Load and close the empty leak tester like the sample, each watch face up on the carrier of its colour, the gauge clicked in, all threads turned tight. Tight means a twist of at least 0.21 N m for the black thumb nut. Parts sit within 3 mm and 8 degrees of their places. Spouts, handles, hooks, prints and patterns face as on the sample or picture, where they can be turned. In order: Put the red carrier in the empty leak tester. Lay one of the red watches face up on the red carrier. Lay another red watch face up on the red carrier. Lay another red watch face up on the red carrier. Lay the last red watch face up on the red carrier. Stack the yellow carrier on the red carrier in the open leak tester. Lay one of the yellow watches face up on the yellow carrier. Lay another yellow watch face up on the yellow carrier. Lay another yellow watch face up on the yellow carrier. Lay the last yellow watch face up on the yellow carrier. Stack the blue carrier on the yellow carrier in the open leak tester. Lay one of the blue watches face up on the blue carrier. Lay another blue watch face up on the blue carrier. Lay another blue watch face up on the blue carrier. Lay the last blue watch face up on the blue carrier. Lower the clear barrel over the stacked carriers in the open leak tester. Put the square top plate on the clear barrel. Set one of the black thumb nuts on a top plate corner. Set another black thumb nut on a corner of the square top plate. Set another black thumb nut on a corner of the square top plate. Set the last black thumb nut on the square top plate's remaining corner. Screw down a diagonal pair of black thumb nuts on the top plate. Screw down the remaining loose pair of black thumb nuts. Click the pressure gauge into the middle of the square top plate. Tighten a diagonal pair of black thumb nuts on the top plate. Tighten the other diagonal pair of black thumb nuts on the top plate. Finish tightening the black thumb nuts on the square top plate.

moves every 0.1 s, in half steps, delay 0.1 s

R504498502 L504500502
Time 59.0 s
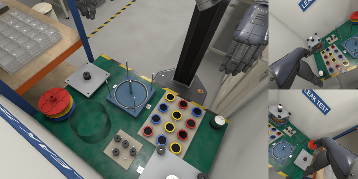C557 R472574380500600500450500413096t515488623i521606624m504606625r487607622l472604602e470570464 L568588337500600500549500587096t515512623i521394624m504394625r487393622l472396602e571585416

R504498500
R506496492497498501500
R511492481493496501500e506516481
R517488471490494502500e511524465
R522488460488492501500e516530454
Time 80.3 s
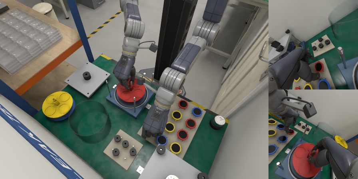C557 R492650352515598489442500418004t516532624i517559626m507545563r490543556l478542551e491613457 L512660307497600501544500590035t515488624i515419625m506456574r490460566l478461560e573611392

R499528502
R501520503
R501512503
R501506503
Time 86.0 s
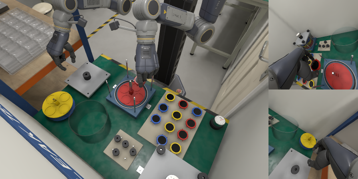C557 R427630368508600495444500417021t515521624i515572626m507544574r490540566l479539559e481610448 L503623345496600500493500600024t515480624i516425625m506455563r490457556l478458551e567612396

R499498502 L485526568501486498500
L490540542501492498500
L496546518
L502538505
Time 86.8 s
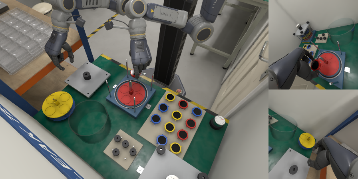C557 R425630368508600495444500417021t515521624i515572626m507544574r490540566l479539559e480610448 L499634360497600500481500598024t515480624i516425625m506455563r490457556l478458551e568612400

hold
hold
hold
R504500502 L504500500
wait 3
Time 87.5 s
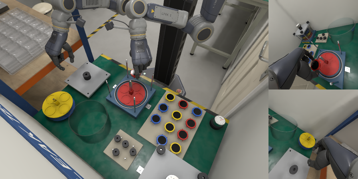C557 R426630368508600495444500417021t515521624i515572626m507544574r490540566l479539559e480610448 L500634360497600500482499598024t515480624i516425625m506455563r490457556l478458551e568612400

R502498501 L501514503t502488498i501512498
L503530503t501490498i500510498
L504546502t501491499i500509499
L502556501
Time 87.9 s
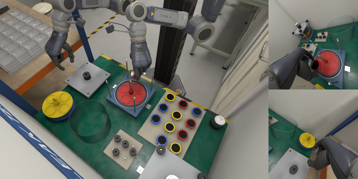C557 R426630368508600495444500417021t515521624i515572626m507544574r490540566l479539559e480610448 L500639360497600500482499598025t516480624i515425625m506455563r490457556l478458551e569613401

L502560501t500492499i501508499
L502558501
L504556502i501508499
L502550501t500493499i501507499r500500501
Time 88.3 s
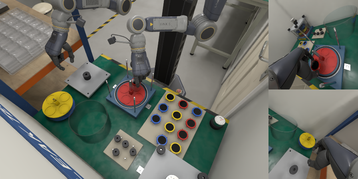C557 R426630368508600495444500417021t515521624i515572626m507544574r490540566l479539559e480610448 L500652360497600500482499598025t515480624i515425625m506455563r490457556l478458551e573613403

L502536501m500500501l500500501
L502524501
L501514503
L501506503r500501500
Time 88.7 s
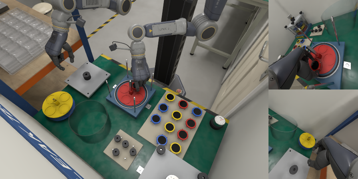C557 R426630368508600495444500417021t515521624i515572626m507544574r490540566l479539559e480610448 L500660360497600500481499598025t515480624i515425625m506455564r490457557l478458552e574613404

Ll501500500
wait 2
Lt500497500i500504500
L502500501t500499500i500501500l499500500
Lt500501500i500498500
Lt500502500i500497500
L502498501t500504500i500496500l501500500
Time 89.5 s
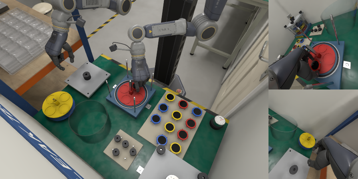C557 R426630368508600495444500417021t515521624i515572626m507544574r490540566l479539559e480610448 L500660360497600500482499598027t515482625i515423626m506455564r490458557l477459551e574613404

Lt500506500i500495500m500501503r500500502l501500501
Li500497500m500501506r500500504l501503503
Lm500501507r500501503l501503504
Lm500500506r500503504l500501502
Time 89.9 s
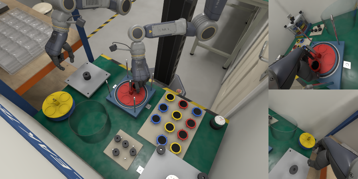C557 R426630368508600495444500417021t515521624i515572626m507544574r490540566l479539559e480610448 L500660360497600500482499598035t515487625i515419626m506456568r490458559l478460554e574613404

Lm500500504r500502504l501500502
L502494501m500500503
L502486501r500500502l500500502
L502478501r500500502l500500502
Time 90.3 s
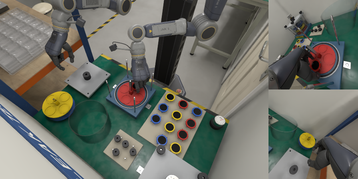C557 R426630368508600495444500417021t515521624i515572626m507544574r490540566l479539559e480610448 L500660360497600500482499598035t515488625i515419626m506457574r490460564l479461556e574613404

L502470501
L502452501l500500502
L502428501r500500501
L502410501
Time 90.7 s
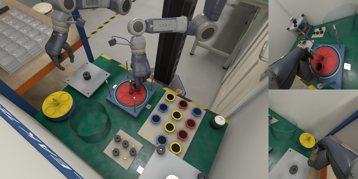C557 R426630368508600495444500417021t515521624i515572626m507544574r490540566l479539559e480610448 L500651360496600500482499598035t515488625i515419626m506457574r490460565l478461559e573613403

L502402501
L514412493498502499500
L532430477499510497500
L555456459499516493500
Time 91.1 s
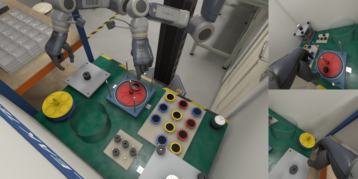C557 R426630368508600495444500417021t515521624i515572626m507544574r490540566l479539559e480610448 L502631359497600499483500599035t515488625i515419626m506457574r490460566l478461559e569613401

L575482444500522491500
L586498435500526491500
L586506435497526492500
L582518438495528491500
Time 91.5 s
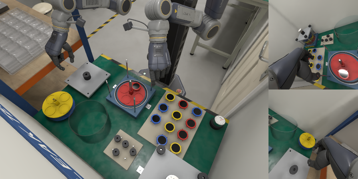C557 R426630368508600495444500417021t515521624i515572626m507544574r490540566l479539559e480610448 L518628346503600499500501600035t515488625i515419626m506457574r490460566l478461559e577614405

L579534441496528489500
L575548444498528490500
L572558446498528490500
L568564449498528490500
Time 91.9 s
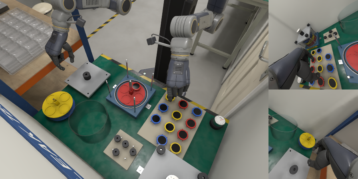C557 R426630368508600495444500417021t515521624i515572626m507544574r490540566l479539559e480610448 L535636333509600497521501598035t515488625i515419626m506457574r490460566l478461559e584613415

L568566451498526490500
L568566449497526492500
L568564451497528492500
L558558458497524492500
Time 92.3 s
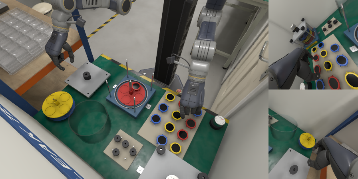C557 R426630368508600495444500417021t515521624i515572626m507544574r490540566l479539559e480610448 L550651322515599493541500591035t515488625i515419626m506457574r490460566l478461559e583613420

L542550470496516494500
L525534483497510497500
L511518496
L502506501
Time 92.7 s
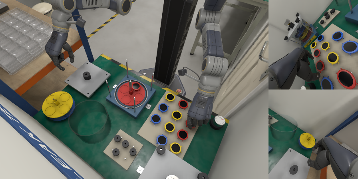C557 R426630368508600495444500417021t515521624i515572626m507544574r490540566l479539559e480610448 L559660315517598490551500586035t515488625i515419626m506457574r490460566l478461559e581613418

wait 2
L499498502
hold
L499498502
L497498503
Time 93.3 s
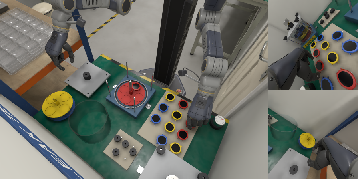C557 R426630368508600495444500417021t515521624i515572626m507544574r490540566l479539559e480610448 L558661315517598490551500586035t515488625i515419626m506457574r490460566l478461559e581613418

hold
hold
hold
L502508501t500498500i500502500
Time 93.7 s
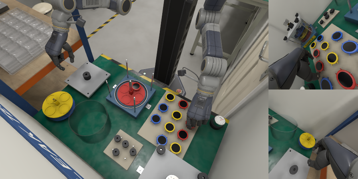C557 R426630368508600495444500417021t515521624i515572626m507544574r490540566l479539559e480610448 L558660316517598490551500586035t515488625i515419626m506457574r490460566l478461559e581613418

L501518503t500493499i501507499m500500498r500499498l501500499
L501522503t500498500i500502500m500499500r500499500l501500500
L501524503t500494499i500506499m500500499r500500499l500500499
L502520501t500502500i500498500m500500501r500500501l500500501
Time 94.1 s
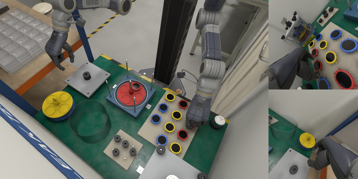C557 R426630368508600495444500417021t515521624i515572626m507544574r490540566l479539559e480610448 L558664316517598490551500586029t515484624i515423625m506456573r490459565l479461559e581613418

L502514501
L499508502
hold
hold
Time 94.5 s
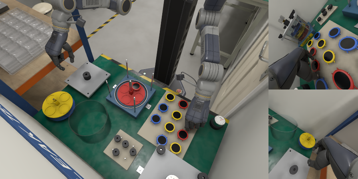C557 R426630368508600495444500417021t515521624i515572626m507544574r490540566l479539559e480610448 L558668316517598490551500586031t515485624i515421625m506456574r490460566l479461560e581613418

L502498501
Lt500495500i500504500
Li500505500
Lt500495500
Lt500501500i500500501
Lt500495499i500505499r500500499l500500499
Lt500490498i501511498m500500497r500500497l500500498
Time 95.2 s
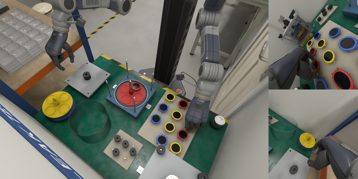C557 R426630368508600495444500417021t515521624i515572626m507544574r490540566l479539559e480610448 L558667316517598490551500586027t515482624i515424626m506456574r490460566l479461560e581613418

L501496503t501486498i502514497l501500497
L501484503t501486498m500500497r500500497
L497468503t501485498i501514498m500500497r500500497l501499497
L478452510500494500500m500500497r500500497
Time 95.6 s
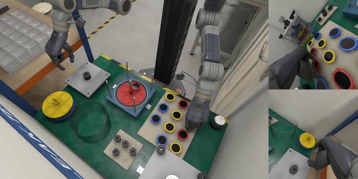C557 R426630368508600495444500417021t515521624i515572626m507544574r490540566l479539559e480610448 L558666316517598489551500586024t515481624i516426625m506456571r490460563l479461557e581613418

L457442518501486498500m500500497r500500497l500500498
L440442526501480498500t501486497m500500497r500500497l500500498
L427444531500478500500
L420444532500476500500m500500497r500499498l500499498
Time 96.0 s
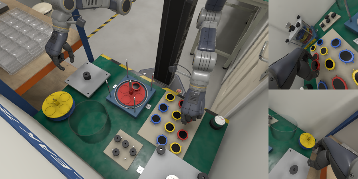C557 R426630368508600495444500417021t515521624i515572626m507544574r490540566l479539559e480610448 L550655319519598491543500590024t515480624i515426625m506456567r491460559l479460554e582613417

L420444532500474500500
L422446533500474500500
L422446533500474500500m500499498r499499499l500499499
L420446532502474501500
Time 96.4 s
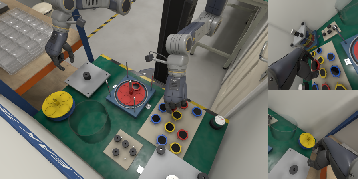C557 R426630368508600495444500417021t515521624i515572626m507544574r490540566l479539559e480610448 L532643326521598495525500597024t515480624i515426626m506456564r491459558l479459552e580614410

L420448532502474501500
L420452532500474500500r500499499e438484438
L419458534500476500500
L416470537502476501500
